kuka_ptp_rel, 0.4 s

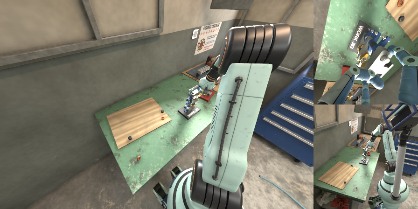R joints 59 22 97 25 52 -73, 311 -425 211, 23 1 -97, 97 0 23, 90, tips 0 28 100, 58 32 146, -57 32 147. Torso joints 241. Base. Head -37 47. Camera 38 161 709, 55 -42 -73, -61 -80 0

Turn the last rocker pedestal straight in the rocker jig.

PTP_REL {A1 -0.16, A2 0.57, A3 0.41, A4 0.31, A5 -0.92, A6 -0.37}
GRIP(74.7)
